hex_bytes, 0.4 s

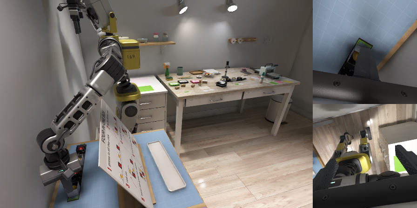R -510 62 1203, 0 100 0, -28 0 96, 110. L -310 527 401, 3 100 -1, -83 2 -55, 0. Base. Camera 1372, 0 44 90, 100 1 0

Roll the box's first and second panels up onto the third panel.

80080080080080080000083480C7FA7B97CAB2CFEF800800800
